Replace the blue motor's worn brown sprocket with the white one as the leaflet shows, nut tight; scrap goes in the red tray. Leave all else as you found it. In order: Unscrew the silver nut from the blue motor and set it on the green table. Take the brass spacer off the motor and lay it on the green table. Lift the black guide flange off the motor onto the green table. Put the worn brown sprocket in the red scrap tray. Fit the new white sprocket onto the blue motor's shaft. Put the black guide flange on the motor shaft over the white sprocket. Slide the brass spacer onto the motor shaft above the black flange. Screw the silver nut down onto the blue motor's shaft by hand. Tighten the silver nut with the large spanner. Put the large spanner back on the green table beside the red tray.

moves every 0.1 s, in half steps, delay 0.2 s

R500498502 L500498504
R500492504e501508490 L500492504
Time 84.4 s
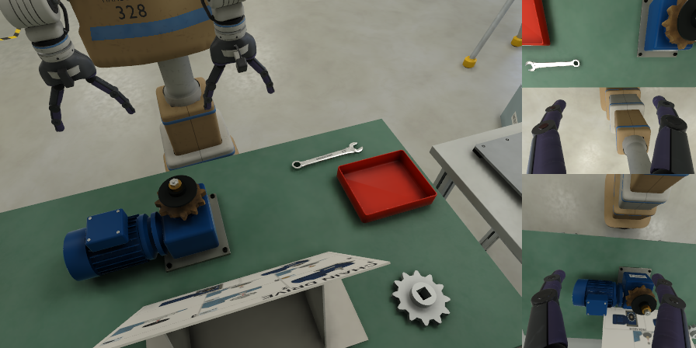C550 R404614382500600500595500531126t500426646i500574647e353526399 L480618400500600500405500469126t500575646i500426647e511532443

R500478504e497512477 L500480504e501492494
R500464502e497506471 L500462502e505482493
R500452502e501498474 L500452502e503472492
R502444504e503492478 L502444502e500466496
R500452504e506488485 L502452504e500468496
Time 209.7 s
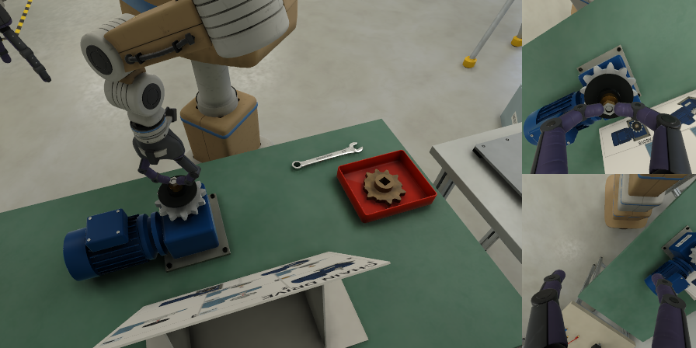C550 R366595404500600500584500446126t500426646i500574647e341519450 L446637354500600500597500475012t500515629i500486630e491542343

L502498502500616502500t500494497i500511494
L502498502500616500500t500495498i500509496e489482507
L502498502500616500500t500497498i500507496
L502498502500616500500t500497499i500506497
L502498502498614500500t500498499i500505498
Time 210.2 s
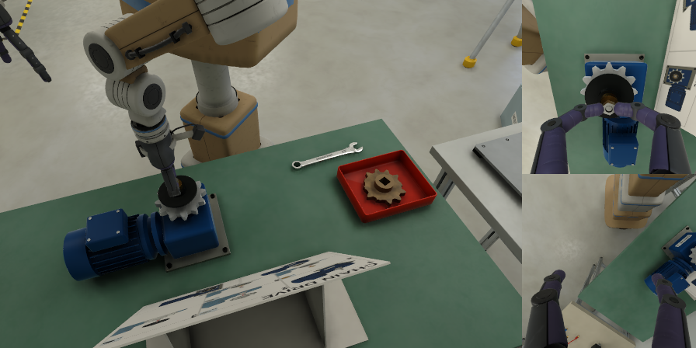C550 R366595404500600500584500446126t500426646i500574647e341519450 L446637354500600500522500402012t500515629i500486630e490538344

L502498502498614500500i500504498e487480509
L502498502500614500500
L502498502500614500500
L502498502500612500500e500510498
L502496502500614500500
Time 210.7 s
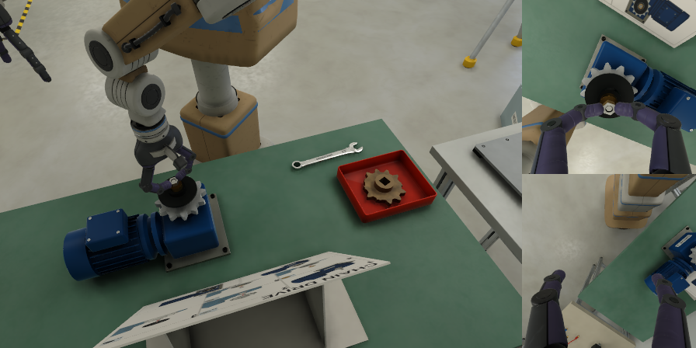C550 R366595404500600500584500446126t500426646i500574647e341518450 L446637354500600500422500437013t500515629i500486630e488533346

L502498502500616500500e500506498
L502498502500616500500i500505498
L502498502500618500500t500496499
L502498502500616500500e498504500
L502498502500614500500
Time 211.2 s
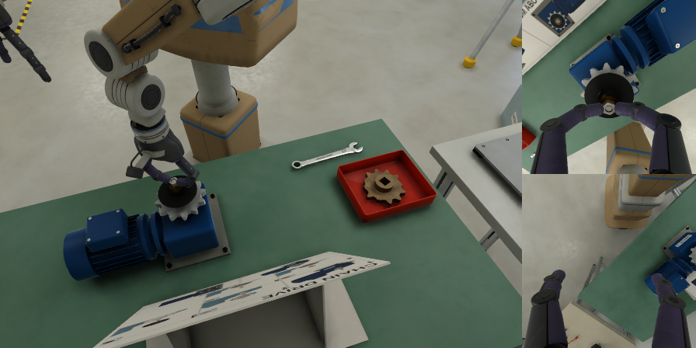C550 R366595404500600500584500446126t500426646i500574647e341518450 L446637354500600500408500539013t500515629i500485630e488533346

L502498502500616500500e500506498
L502498502500616500500t500498499
L502498502500616500500
L502498502500588500500t500499500i500503499
L502498502500546500500t500499500i500501500
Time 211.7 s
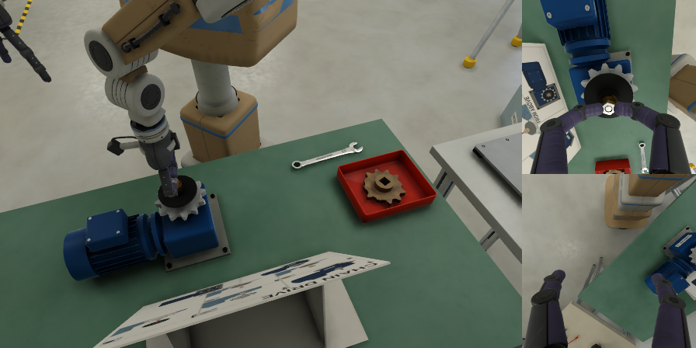C550 R366596404500600500584500446126t500426646i500574647e341518450 L446637354500600500494500600013t500515630i500485631e487533346

L502498502500490500500t500502500i500498500
L502498502500430500500t500504500i500496500
L502498502500396502500t500505500i500496500
L502498502500384502500
L502498502500386500500i500498500
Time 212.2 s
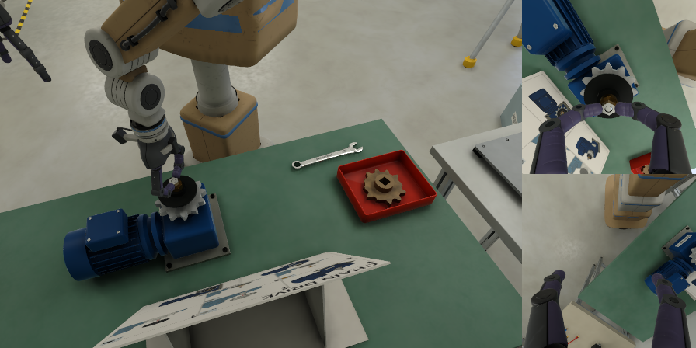C550 R366596404500600500584500446126t500426646i500574647e341518450 L446637354500600500500500600018t500518630i500483631e488533345

L502498502500384500500
L502498502500386500500
L502496500500386500500e500514498
L502498502500384500500
L502498502500386500500
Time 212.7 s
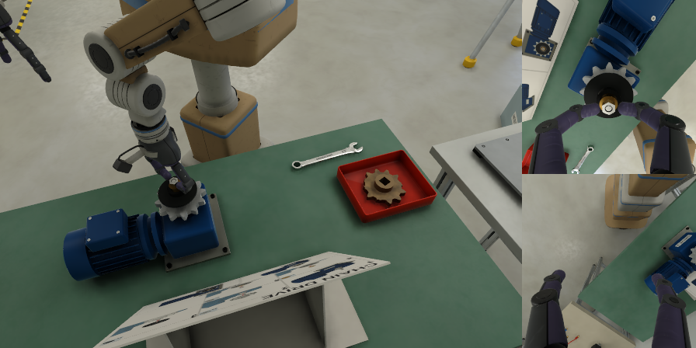C550 R366596404500600500584500446126t500426646i500574647e341518450 L445637354500600500417500556024t500520630i500480631e490538344

L502498502500384500500
L502498502500386500500
L502498502500384500500
L502496502500384498500e500512498
L502498502500386498500e492494503
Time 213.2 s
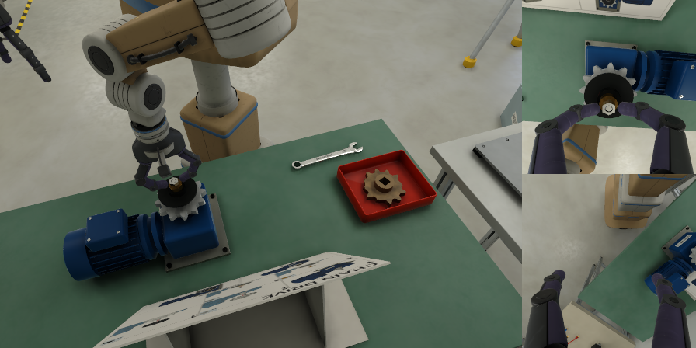C550 R366595404500600500584500446126t500426646i500574647e341518450 L446637354500600500413500451024t500520630i500480631e492543342

L500498502498388500500
L500498504500386500500e498506500
L502498502500384500500e496500502
L502496500500386500500
L502496502500384500500e502502498
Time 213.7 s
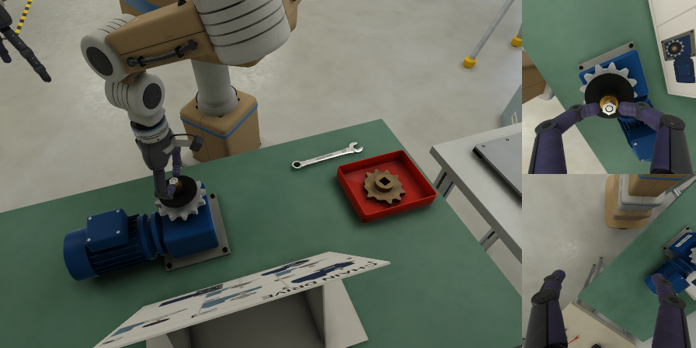C550 R366596404500600500584500446126t500426646i500574647e341519450 L445637354500600500504500400024t500520630i500480631e492544342

L502498502500382500500e496496502
L502498502500386500500
L502498504500386500500t500494500i500506500e496502502
L502498502500386500500e494494503
L502496502500408500500t500499499i500501499
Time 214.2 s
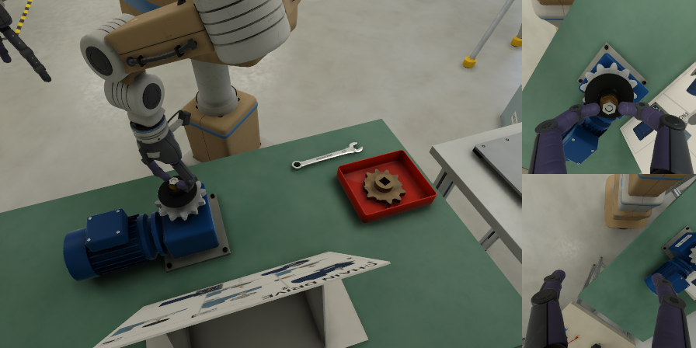C550 R366595404500600500584500446126t500426646i500574647e341518450 L445637354500600500591500458024t500520630i500480631e492544342

L502496502500454500500t500497497i500506496
L502498502500484500500t500492494i500513491
Lt500487493i500520488
hold
Lt500489495i500518491
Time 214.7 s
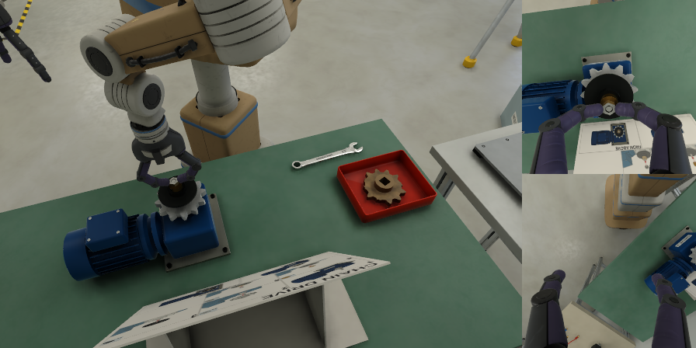C550 R366596404500600500584500446126t500426646i500574647e341518450 L446637354500600500598499522013t500515628i500486629e492544342

Lt500490495i500516491
L502498502500526500500t500492496i500513493
L502498502500572502500t500493497i500511494
L502498502500604502500t500495497i500509495e496486504
L502498502498612500500t500496498i500507496
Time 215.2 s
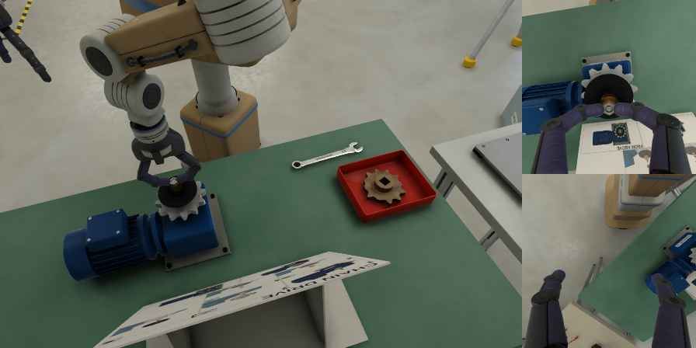C550 R366596404500600500584500446126t500426646i500574647e341518450 L446637354500600500599499514012t500514629i500486630e492544342

L502498502498614500500i500506497
L502498502500614500500e489482507
L502498502500614500500t500497499i500505498
L502498502500614500500
L502498502500616500500
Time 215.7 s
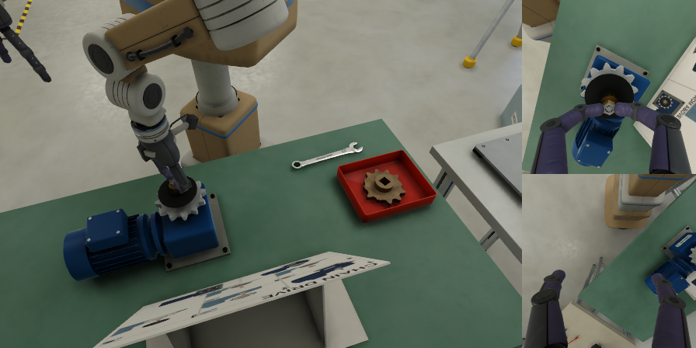C550 R366595404500600500584500446126t500426646i500574647e341518450 L446637354500600500552500415012t500515629i500486630e490538343

L502500502500614500500e487482509
L502498502500614500500
L502498502500616500500
L502498502500616500500e494498503
L502498502500616500500
